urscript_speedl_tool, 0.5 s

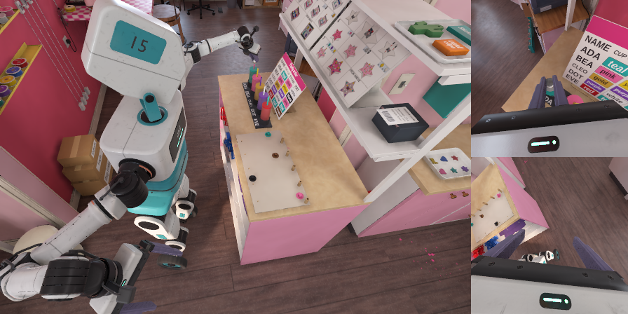R -158 688 120, 44 89 15, -41 35 -85, 128. L 159 810 1397, 35 81 47, 80 0 -60, 17. Base. Camera 1878, 3 80 60, 100 -4 0

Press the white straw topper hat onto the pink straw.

speedl(in_tool([0.000, 0.000, 0.000, 0.00, 0.00, 0.00]), a=5) # right
rq_move(0) # right
speedl(in_tool([0.008, -0.001, -0.011, 0.01, 0.00, 0.00]), a=5) # left
rq_move(167) # left
set_base([0.000, 0.000, 0.000])
